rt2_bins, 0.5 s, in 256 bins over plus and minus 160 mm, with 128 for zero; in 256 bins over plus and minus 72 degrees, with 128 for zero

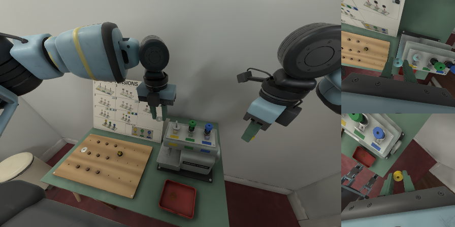R 449 -151 251, 0 -1 -100, 77 -63 0, 25. L 491 129 223, 0 0 -100, 0 -100 0, 27. Base. Head 13 41. Camera 203 19 504, 73 17 -66, 23 -97 0

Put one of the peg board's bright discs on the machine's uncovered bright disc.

0 128 128 128 128 128 128 212 136 80 134 128 127 128 204 128 128 128 128 128
